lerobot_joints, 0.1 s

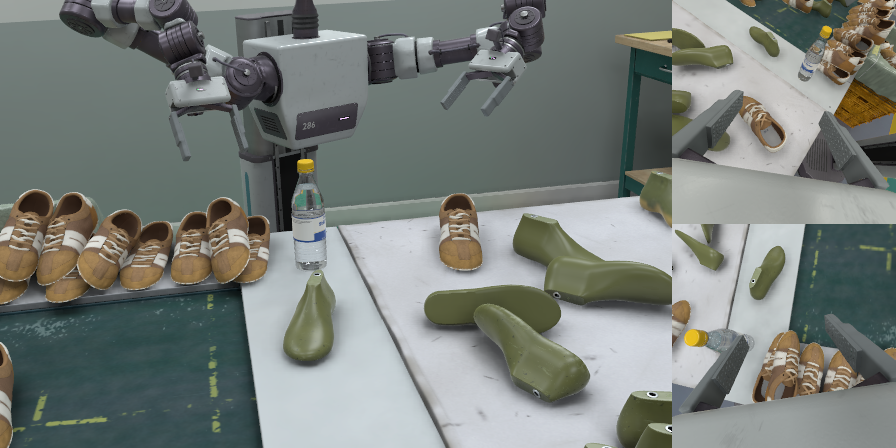R joints 32 127 -11 139 -55 9 -37, 377 -431 267, 60 -8 -80, -9 -100 3, 104. L joints 98 46 -68 97 -66 35 -108, 525 77 292, 4 -80 -59, -100 -2 -3, 104. Torso joints 644. Camera 1683 -1073 644, -77 54 -35, 58 81 -4
{"right_j1.pos": 32.4, "right_j2.pos": 126.7, "right_j3.pos": -11.4, "right_j4.pos": 139.0, "right_j5.pos": -55.3, "right_j6.pos": 9.2, "right_j7.pos": -36.7, "right_grip.pos": 100, "left_j1.pos": 98.1, "left_j2.pos": 45.8, "left_j3.pos": -67.7, "left_j4.pos": 97.4, "left_j5.pos": -65.6, "left_j6.pos": 34.7, "left_j7.pos": -108.2, "left_grip.pos": 100, "t1.pos": 644.4}

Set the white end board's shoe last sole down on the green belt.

{"right_j1.pos": 36.5, "right_j2.pos": 119.6, "right_j3.pos": -16.6, "right_j4.pos": 136.2, "right_j5.pos": -57.6, "right_j6.pos": 3.1, "right_j7.pos": -34.9, "right_grip.pos": 100, "left_j1.pos": 98.2, "left_j2.pos": 45.7, "left_j3.pos": -67.7, "left_j4.pos": 97.3, "left_j5.pos": -65.7, "left_j6.pos": 34.8, "left_j7.pos": -108.2, "left_grip.pos": 100, "t1.pos": 643.3}
